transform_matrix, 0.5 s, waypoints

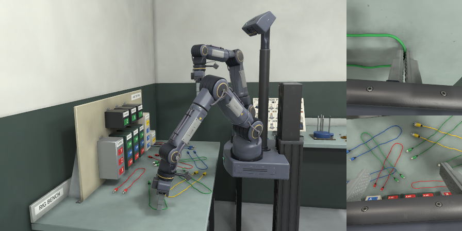R 305 47 431, 0 0 -100, 0 100 0, 110. L 412 559 31, 20 3 -98, -17 99 0, 3. Base. Camera 142 1599 574, 19 -97 -16, -98 -19 -2
right matrix: -1.000 0.000 -0.002 0.305 0.000 1.000 -0.001 0.047 0.002 -0.001 -1.000 0.431; gripper: 0.110
left matrix: -0.965 -0.169 0.203 0.412 -0.165 0.986 0.035 0.559 -0.205 0.000 -0.979 0.031; gripper: 0.003
base: 0.000 0.000 0.000

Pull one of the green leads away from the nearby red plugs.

left matrix: -0.945 -0.253 0.206 0.407 -0.247 0.967 0.057 0.651 -0.213 0.003 -0.977 0.028; gripper: 0.004
